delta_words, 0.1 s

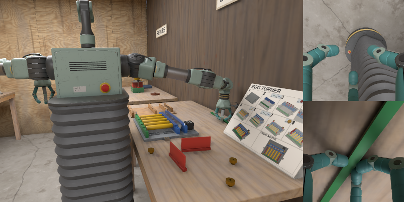R 458 393 1172, 0 100 0, -99 0 -11, 11, tips 0 -18 132, 6 10 128, -7 9 128. L -658 223 1125, 0 100 0, 42 0 91, 54, tips 0 35 147, 31 -18 147, -31 -18 147. Base. Camera 387, 0 21 98, 100 2 0

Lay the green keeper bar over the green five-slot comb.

R down 1 close 11t500523482i482484480m518484479 L right 0t500500500i499500499m500500500 B500500500
